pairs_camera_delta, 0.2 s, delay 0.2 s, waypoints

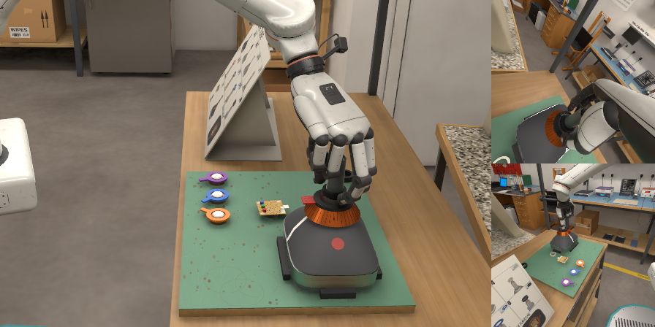R 156 34 1105, -4 88 47, 57 41 -71, 54, tips 21 28 177, 34 104 179, 9 102 178, -14 59 85, -31 57 77. Base. Camera 720, 3 -89 -46

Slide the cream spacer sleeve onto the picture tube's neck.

position x=+2 y=-62 z=-32 rotation rx=-0.1 ry=-0.8 rz=-0.4 grip=+3 thumb thumb_x=+1 thumb_y=+0 thumb_z=+0 index index_x=+0 index_y=+3 index_z=+0 middle middle_x=+0 middle_y=+2 middle_z=+0 ring ring_x=+0 ring_y=-2 ring_z=+8 little little_x=+1 little_y=-2 little_z=+6 | base forward=+0 left=+0 turn_left=+0.0
